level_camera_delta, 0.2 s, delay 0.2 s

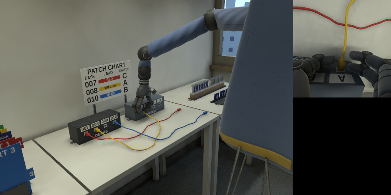R -45 515 1287, -7 99 -10, -63 -13 -77, 28, tips 0 -26 158, 15 24 160, -15 24 160. Base. Camera 565, -2 31 95, 100 5 0

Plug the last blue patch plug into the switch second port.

R572469489501523498499t500500500i500500500m500500500 B500500500
